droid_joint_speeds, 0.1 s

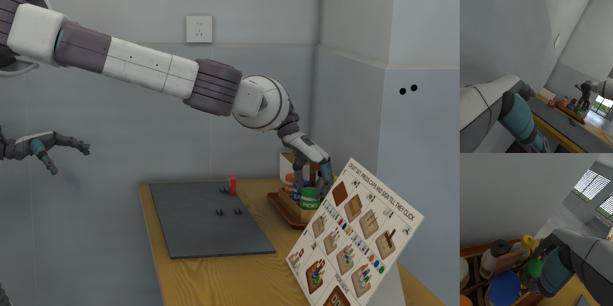R joints 83 48 -85 74 44 -89 114, 788 -497 97, 0 0 -100, 13 -99 0, 43, tips 21 25 153, 34 89 154, 9 88 154. L joints -27 32 -6 133 85 -7 -4, 370 115 133, 35 -85 -38, -92 -25 -29, 119, tips 21 14 152, 30 -130 154, 6 -130 154. Torso joints 533. Base. Camera -662 -1641 672, 68 69 -25, 72 -70 2

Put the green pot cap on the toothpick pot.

[0.01, 0.02, 0.01, 0.04, 0.00, -0.03, 0.01, 0.76, -0.016, -0.119, 0.045, 0.007, 0.060, 0.019, 0.002, 0.055, 0.023, -0.01, 0.05, -0.02, 0.00, 0.11, 0.05, -0.09, 0.00, 0.000, 0.000, 0.000, 0.000, 0.000, 0.000, 0.000, 0.000, 0.000, 0.001, 0.000, 0.000, 0.00]
